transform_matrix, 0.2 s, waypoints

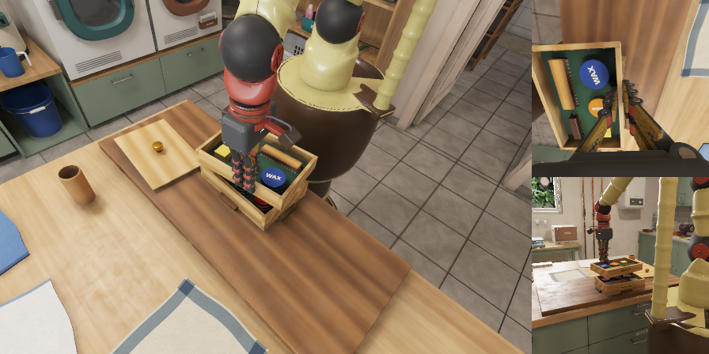R 480 279 1034, -3 -2 -100, 92 40 -3, 8. Camera 693 616 1505, -40 -52 -76, -84 53 8
matrix: -0.401 0.916 -0.029 0.480 0.916 0.400 -0.016 0.279 -0.003 -0.033 -0.999 1.034; gripper: 0.008

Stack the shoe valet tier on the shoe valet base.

matrix: -0.294 0.955 -0.036 0.483 0.956 0.294 -0.021 0.261 -0.009 -0.041 -0.999 1.028; gripper: 0.000
